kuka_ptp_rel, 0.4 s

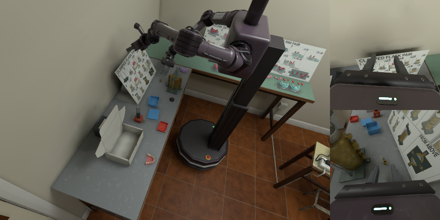R joints 65 43 -114 69 -7 38 -131, 520 -131 53, 10 80 -59, 99 -13 -1, 34. L joints 119 33 -124 97 -38 -17 -41, 684 108 388, 75 -17 -64, -22 -97 0, 52. Torso joints 847. Base. Camera 233 1018 1039, 12 -61 -78, -95 -30 8

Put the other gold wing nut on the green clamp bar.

R: PTP_REL {A1 -2.03, A2 -3.98, A3 0.56, A4 -3.29, A5 0.81, A6 -0.93, A7 0.35}
L: PTP_REL {A1 -0.08, A2 -0.13, A3 0.03, A4 -0.13, A5 0.00, A6 0.01, A7 0.03}
